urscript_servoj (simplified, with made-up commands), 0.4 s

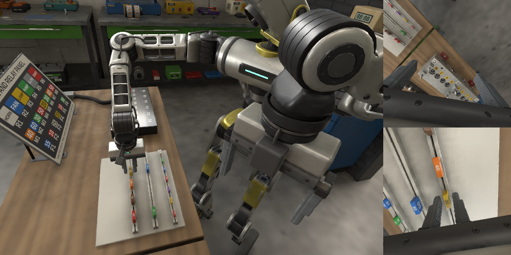R joints 88 49 -117 102 -98 63 -2, 421 -239 22, 0 0 -100, 83 -55 0, 22. L joints 121 38 -99 85 -66 102 -132, 464 192 368, 0 0 -100, 0 100 0, 110. Torso joints 431. Base. Camera 695 229 634, -62 -48 -62, -65 75 8
right: servoj([1.5345, 0.8541, -2.0398, 1.7725, -1.7060, 1.0909, -0.0269])
right: rq_move(204)
left: servoj([2.1188, 0.6556, -1.7365, 1.4864, -1.1527, 1.7789, -2.3029])
left: rq_move(0)
set_torso([0.431])
set_base([0.000, 0.000, 0.0000])

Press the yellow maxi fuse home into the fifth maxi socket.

right: servoj([1.5222, 0.8494, -2.0422, 1.7638, -1.7144, 1.0803, -0.0259])
set_base([0.000, 0.000, 0.0001])
